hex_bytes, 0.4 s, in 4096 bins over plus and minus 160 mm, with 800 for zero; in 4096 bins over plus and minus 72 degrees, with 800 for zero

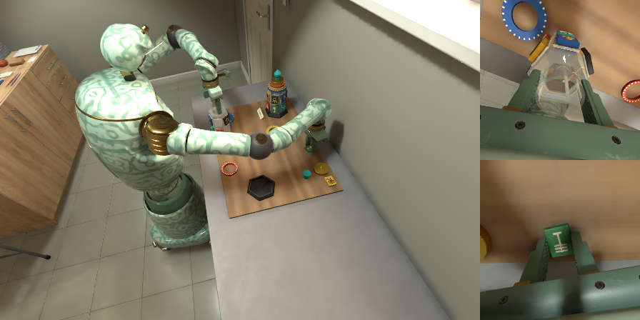R 238 762 658, 0 100 -1, -39 1 92, 31. L -172 619 806, 0 100 0, 43 0 -90, 52. Base. Camera 787, -8 78 62, 99 11 0

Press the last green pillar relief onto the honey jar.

8167EB6A38017FF780CF78008008008008008009F4800800800
